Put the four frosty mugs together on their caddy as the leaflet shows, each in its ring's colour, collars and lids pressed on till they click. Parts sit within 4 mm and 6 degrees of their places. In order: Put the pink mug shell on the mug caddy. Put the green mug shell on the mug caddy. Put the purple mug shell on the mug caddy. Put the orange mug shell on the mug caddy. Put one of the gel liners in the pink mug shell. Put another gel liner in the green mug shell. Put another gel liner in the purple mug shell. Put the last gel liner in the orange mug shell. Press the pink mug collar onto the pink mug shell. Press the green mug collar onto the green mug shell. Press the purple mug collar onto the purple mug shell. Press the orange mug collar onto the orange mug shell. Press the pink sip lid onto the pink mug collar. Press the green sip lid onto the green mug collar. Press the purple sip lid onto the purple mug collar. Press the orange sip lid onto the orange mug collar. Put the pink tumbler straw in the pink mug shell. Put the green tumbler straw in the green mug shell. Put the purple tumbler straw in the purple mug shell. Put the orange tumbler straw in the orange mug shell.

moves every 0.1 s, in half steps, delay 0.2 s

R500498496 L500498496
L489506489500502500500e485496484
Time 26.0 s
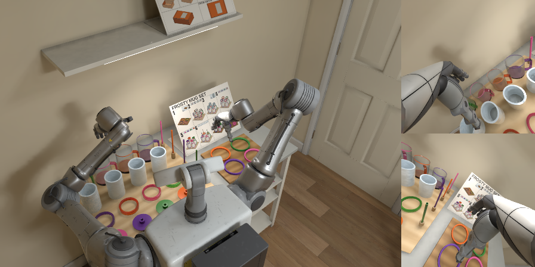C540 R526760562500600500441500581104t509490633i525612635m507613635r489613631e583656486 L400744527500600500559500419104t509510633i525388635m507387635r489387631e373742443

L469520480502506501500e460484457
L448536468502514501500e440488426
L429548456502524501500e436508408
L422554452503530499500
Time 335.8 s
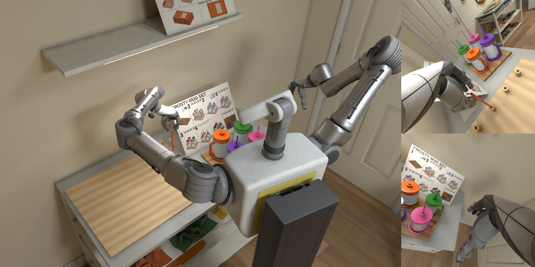C540 R616731591500600500458500591104t509490633i525612635m507613635r489613631e658627505 L462775586503600501406503466024t515470634i526430635m507429635r489456571e432707495

L501520496
L500512497
hold
hold
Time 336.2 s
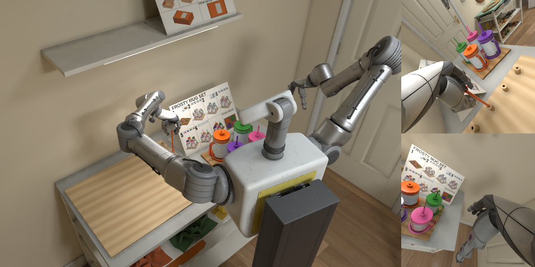C540 R616731591500600500458500591104t509490633i525612635m507613635r489613631e658627505 L463780586503600501406503466024t515470634i526430635m507429635r489456571e433709495

Lt500498500i500501500m500502500
Lt501495500i500504500m500505500
Lm500505500
Lt501496500i500504500m500505500
Lt501497500i500504500m500505500
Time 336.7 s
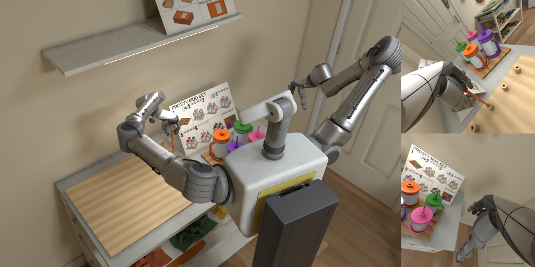C540 R616731591500600500458500591104t509490633i525612635m507613635r489613631e658627505 L463780586503600501406503466018t516467634i526432635m507432635r489456571e433709495

Lt500497500i500504500m500505500
Lt500497500i500505500m500505500
Lt500497500i500505500m500505500
Lt501497500i500505500m500505500
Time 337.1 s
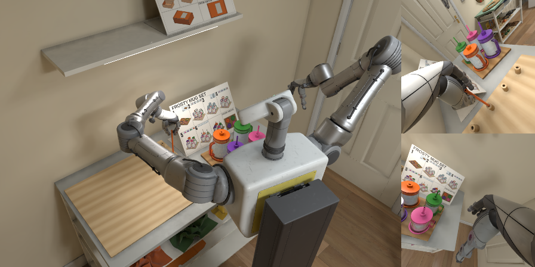C540 R616731591500600500458500591104t509490633i525612635m507613635r489613631e658627505 L462780586503600501406503465010t516463634i526436635m507438636r489456571e433709495

Lt501497500i500505500m500505500
Lt501497501i500505500
Lt500500501i500503500m500501499
Lt500497499i499501499m500502499r500500499
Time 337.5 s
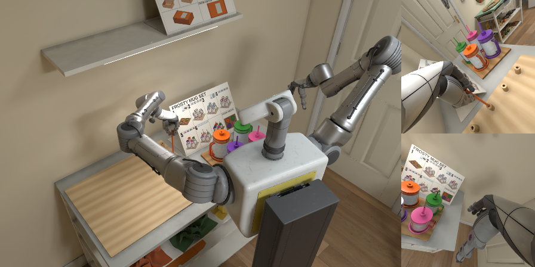C540 R616731591500600500458500591104t509490633i525612635m507613635r489613631e658627505 L463780586503600501406503466000t517460634i526442636m507444636r489456571e433709495

Lr500500497
Lt501494498i499503499m500504499
Lr500500497
Lr500499498
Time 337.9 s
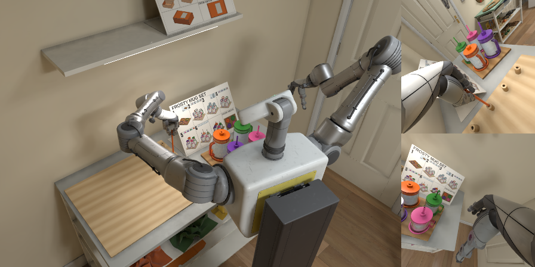C540 R616731591500600500458500591104t509490633i525612635m507613635r489613631e658627505 L462780586503600501406503465000t517459634i525443635m507445635r489456570e433709495

Lr500499498
hold
L498496496
L500478497e504488508
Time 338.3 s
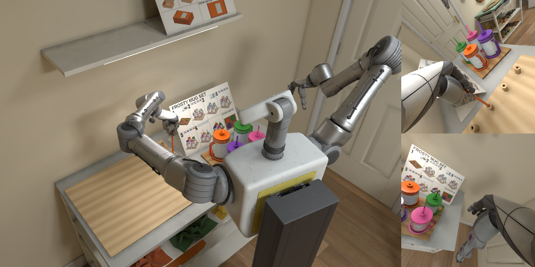C540 R616731591500600500458500591104t509490633i525612635m507613635r489613631e658627505 L463780586503600501406503466000t517459634i526444636m507447635r489456567e433709495

L500460497e500474503
L501448496
L501444496t500495499m500501500
L506438499
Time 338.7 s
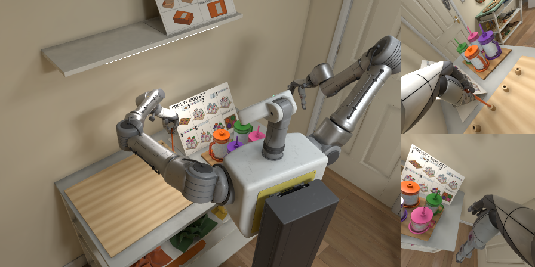C540 R616731591500600500458500591104t509490633i525612635m507613635r489613631e657627505 L462776587503600501406503465000t517459634i526444636m507447635r489455567e432706495

L514438500
L535438505e512468514
L557436513e523464526
L573440517e533464533
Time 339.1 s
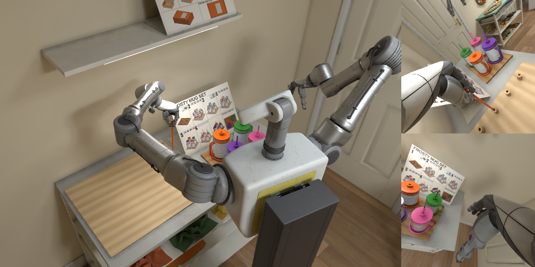C540 R616731591500600500458500591104t509490633i525612635m507613635r489613631e658627505 L464764587503600501406503465000t517459635i526443636m507446636r489455567e431700494

L584444520
L587448522
L586448521
L586448521e551470536
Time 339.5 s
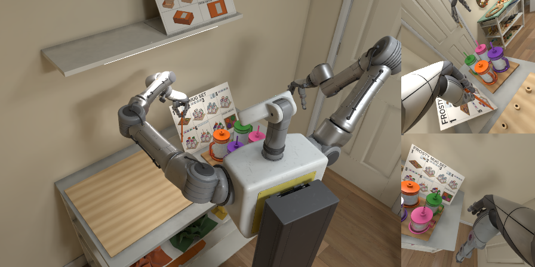C540 R616731591500600500458500591104t509490633i525612635m507613635r489613631e657627505 L481750591503600501406503465000t517459635i526443636m507446636r489455567e439691501

L586448521
L582452519
L575458516
L555464512
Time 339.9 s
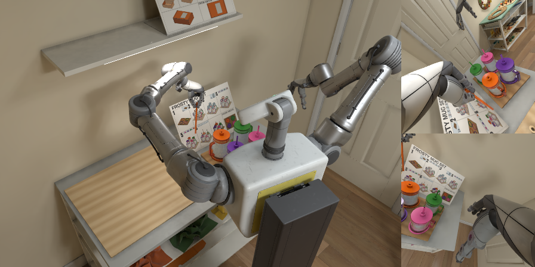C540 R616731591500600500458500591104t509490633i525612635m507613635r489613631e657627505 L497740596503600501406503465000t517458635i526443636m507446636r489455567e446685506

L534476507
L519486501
L508492499
hold
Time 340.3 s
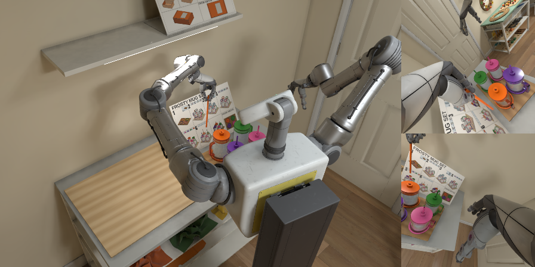C540 R616731591500600500458500591104t509490633i525612635m507613635r489613631e657627505 L510734600503600501406503466000t517458635i526443636m507447636r489455567e454682510

hold
hold
hold
hold
hold
